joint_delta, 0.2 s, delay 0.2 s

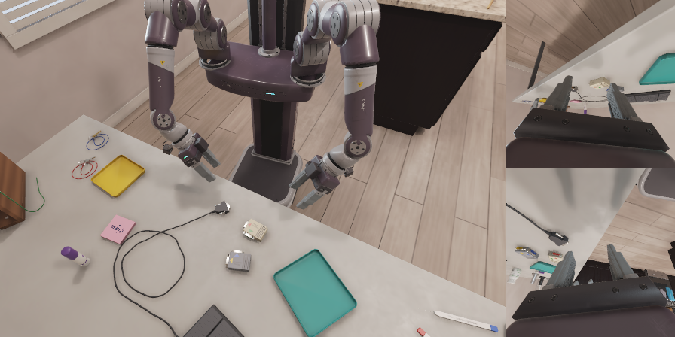R joints -8 43 12 91 -125 -42 35, 500 -5 77, 2 56 -83, -95 -25 -19, 59. L joints 30 35 24 92 -116 -44 36, 504 279 82, 39 -50 -77, 85 51 10, 65. Torso joints 666. Camera 924 326 750, -56 -25 -79, -35 94 -5

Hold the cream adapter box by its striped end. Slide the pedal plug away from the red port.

R436678378240256344628500 L376711336231186358662500
